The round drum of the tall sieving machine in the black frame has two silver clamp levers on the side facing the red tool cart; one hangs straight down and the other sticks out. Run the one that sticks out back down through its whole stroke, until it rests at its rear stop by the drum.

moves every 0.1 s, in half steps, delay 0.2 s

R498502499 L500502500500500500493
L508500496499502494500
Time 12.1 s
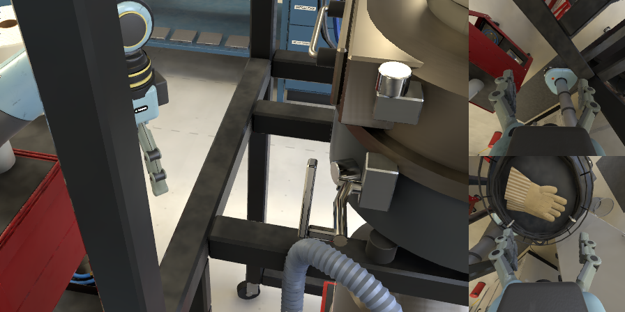C540 R523590179501600500552499415104e454535138 L466624387500600500552500415104e401592348

L519500493499508486481
L530498486496512476500
L538496482495516472485
L544492482494518469500
L545492480494516466491
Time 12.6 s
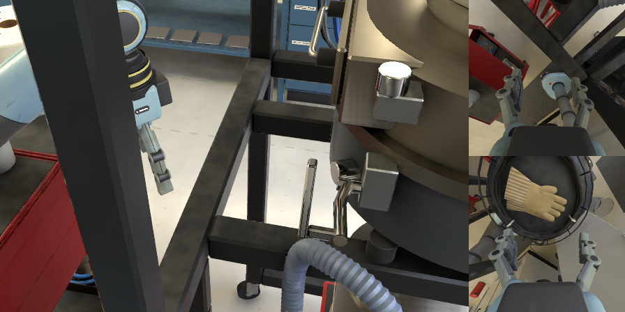C540 R523590179501600500552499415104e454535138 L471623385512599498546492412083e400594347

L544492479494516466500
L539492478494516466500
L538492477494516466500
L538492477495516465500
L538490477497516466500
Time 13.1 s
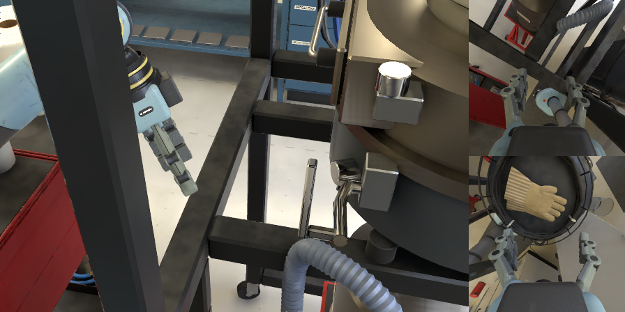C540 R523590179501600500552499415104e454535138 L483620378542590487525475406070e397599347

L535490474496516468500
L534488471494516466500
L533488470495516465500
L533486470495516465500
L530486470495516465500
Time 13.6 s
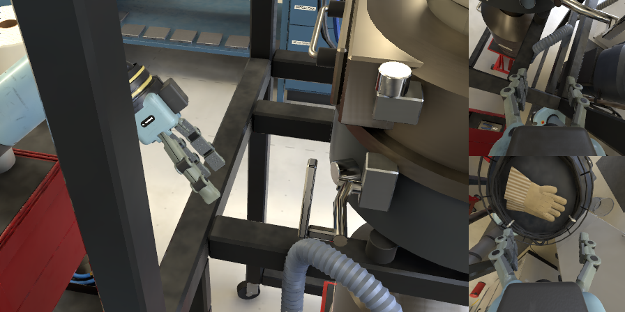C540 R523590179501600500552499415104e454535138 L492617372562575477505468405070e394603346

L528484469495514465500
L527484468495514465500
L527482465494512464500
L525482464494512464500
L524482462495512465500
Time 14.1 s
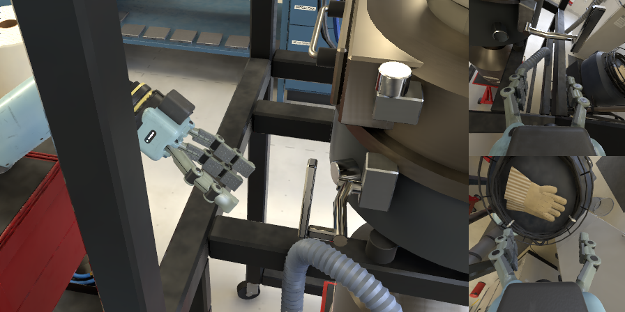C540 R523590179501600500552499415104e454535138 L501612362580548464479466408070e390607343

L522482461495512465500
L519480461494510466500
L517480464494508469500
L514482470496506473500
L510486475497504479500
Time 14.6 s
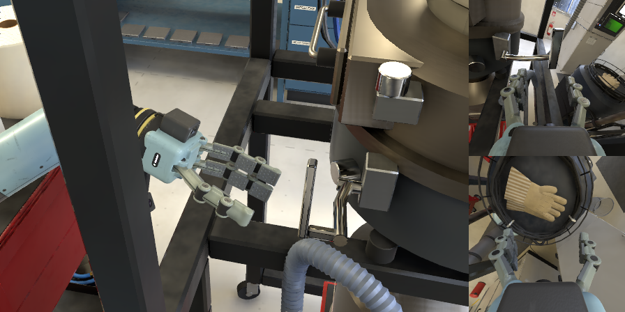C540 R523590179501600500552499415104e454535138 L507606352586520454460472413070e390610338

L506494484499502486500
L502498494
hold
hold
hold
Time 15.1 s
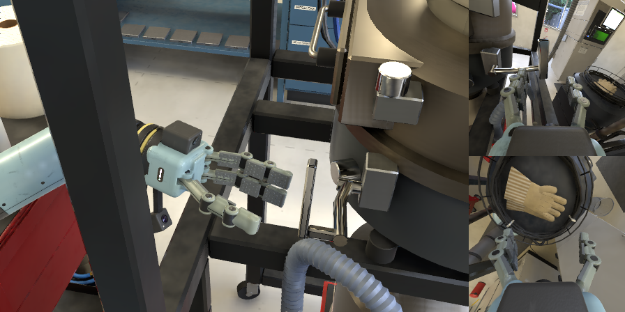C540 R523590179501600500552499415104e454535138 L509604349587510452456475414070e390610336

hold
hold
L497504500
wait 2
L503502500500500500488
L517508496
L532512490500500500477
L539514488
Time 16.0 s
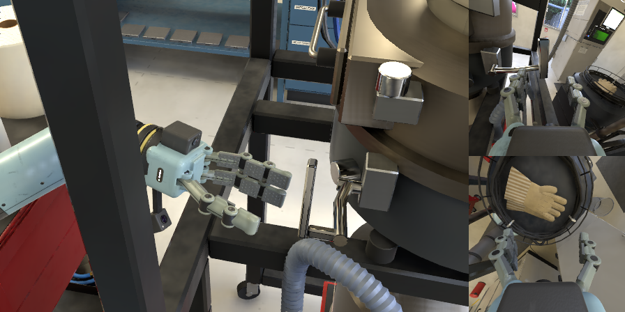C540 R523590179501600500552499415104e454535138 L509605349587511452456475414064e391609336

R500502500 L540512486500500500487
L533510488
L523506491500498500492
L514504493
L509502495
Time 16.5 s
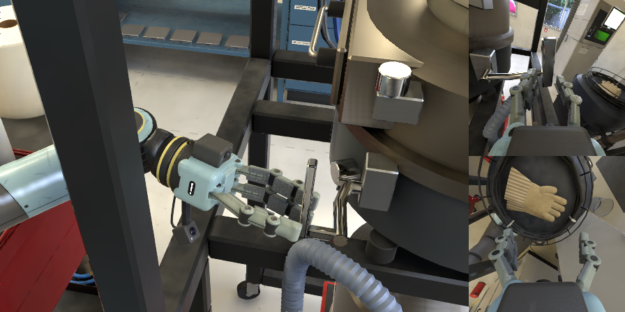C540 R523590179501600500552499415104e454535138 L518607345587510452455475414037e398604336

hold
hold
hold
L499502502500500500481
hold
hold
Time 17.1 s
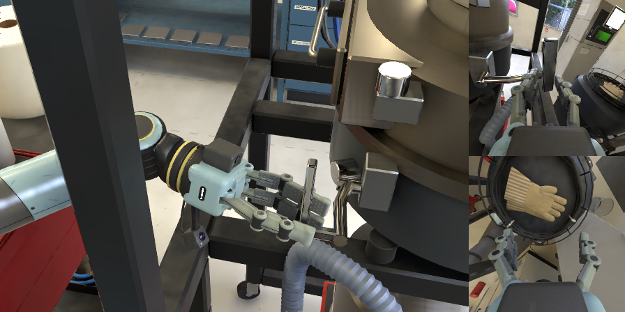C540 R523590179501600500552499415104e454535138 L520607344587510453456475414031e399602335

hold
hold
hold
L500502503497500500493
L501494506492498501504
L502484510483496502500
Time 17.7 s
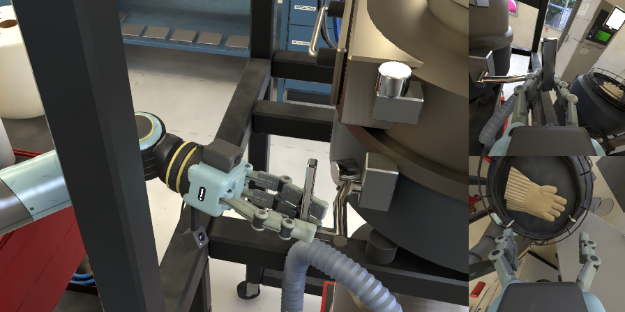C540 R523590179501600500552499415104e454535138 L520607344587510453456475414018e399602335

L503474515472494503500
L503468521466492503500
L505468525463490503500
L505470528465490505500
L507472529465490505500
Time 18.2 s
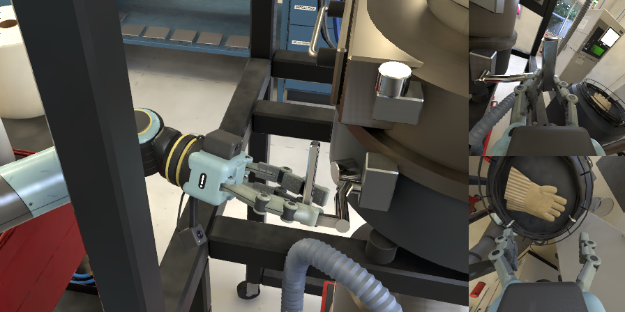C540 R523590178501600500552499415104e454535138 L521602347589503455461455419017e399602336

L507472532465490505500
L506476534465488507500
L507478535465488507500
L508482538465488507500
L508484538465488507500
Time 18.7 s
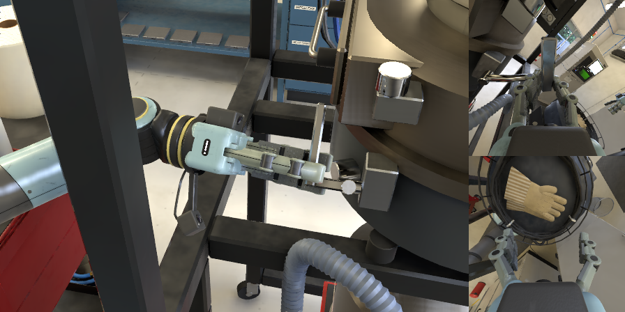C540 R523590178501600500552499415104e454535138 L523594353593495463471430435018e399601338

L508486540467488509500
L508488540467488509500
L508492543468488510500
L508494543468488510500
L507498545468488510500
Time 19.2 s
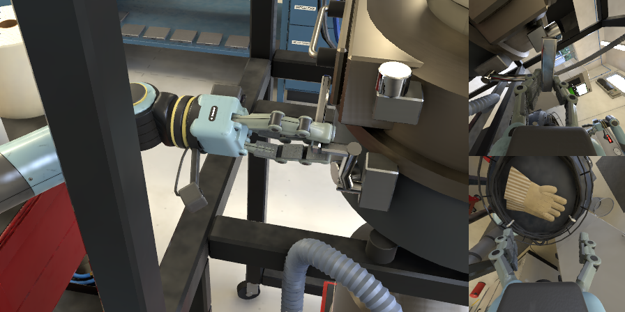C540 R523590178501600500552499415104e454535138 L524589361596492472480412457017e400600339

L507500545469488513500
L507504545469488513500
L505506544470490511500
L504508539472496508500
L502510535476502504500
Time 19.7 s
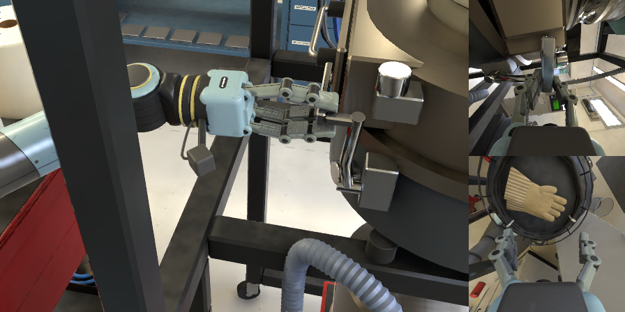C540 R523590178501600500552499415104e454535138 L527587371598496482494401488017e402595343

L501510527483504499500
L498508522488502498500
hold
L499510520
R499500507
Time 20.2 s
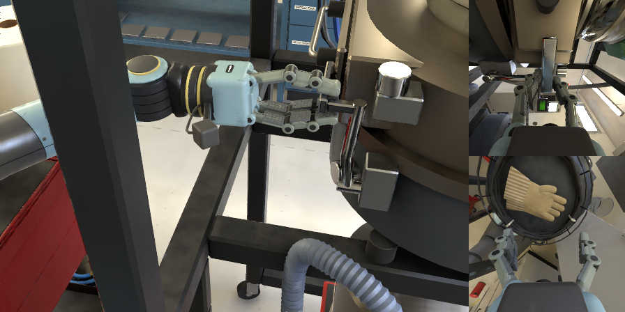C540 R522590178501600500552500415104e453535138 L528587375598494480495400504017e404590347

hold
hold
L497510513496498502510
L495510509496498502518
hold
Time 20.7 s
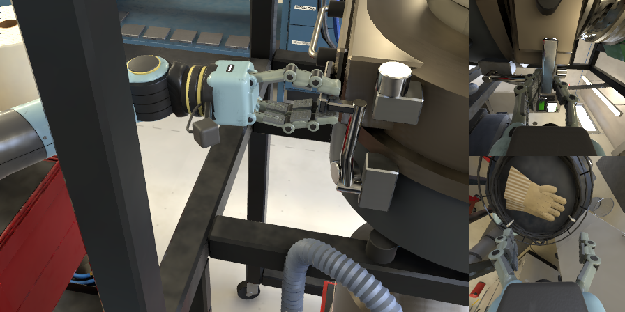C540 R523590178501600500552500415104e454534138 L528587375598494480495400504017e404589347

R497502500
R498502496
R498502496 L498500496500500500520
L487502510
R499502504 L470504524500502497536
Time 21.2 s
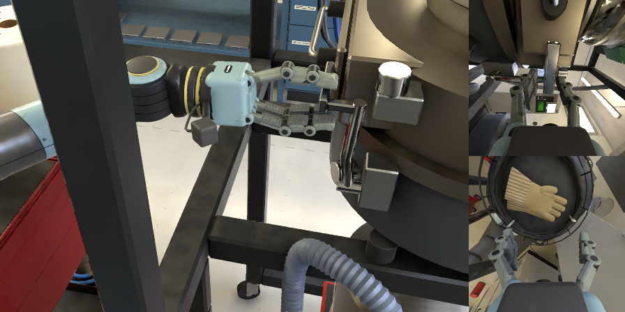C540 R523590178501600500552499415104e454536138 L528588376598495481496400506037e403591347

L453502531499504494500
L445502532501506496534
L443500528501506496500
R500502497 L445500522501506496500
L457502514503506497500
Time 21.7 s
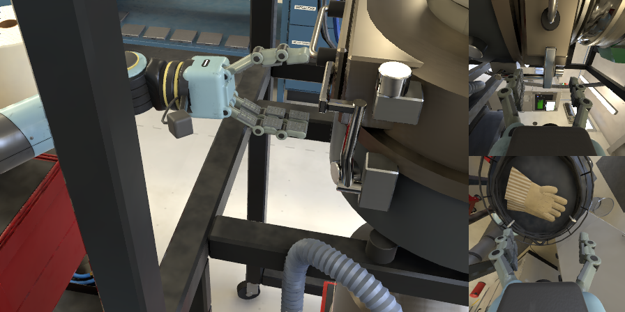C540 R523590179501600500552499415104e454535138 L519588382597493479494400506084e397596350

L470500508503504497500
L485502503
L494502501
hold
hold
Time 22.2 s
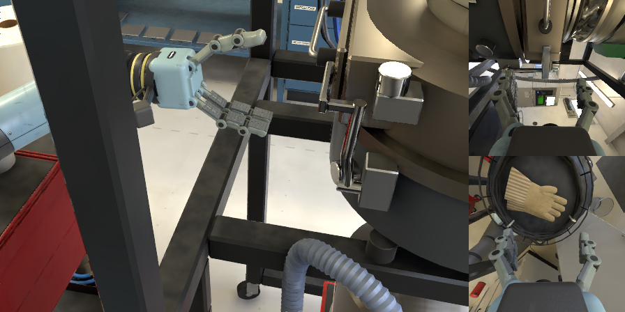C540 R523590179501600500552499415104e454534138 L509588386597491475492400504100e390601353

hold
hold
hold
hold
hold
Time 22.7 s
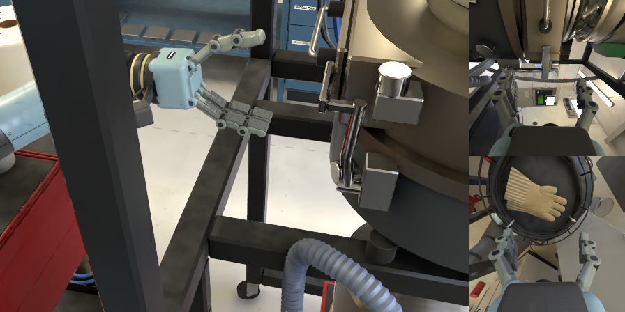C540 R523590179501600500552499415104e454534138 L509588386596491475491400504100e390601353

hold
hold
hold
hold
hold
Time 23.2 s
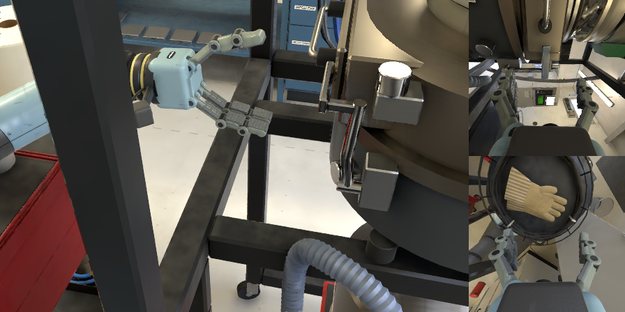C540 R523590179501600500552499415104e454534138 L509588386596491475491400504100e390601353

done
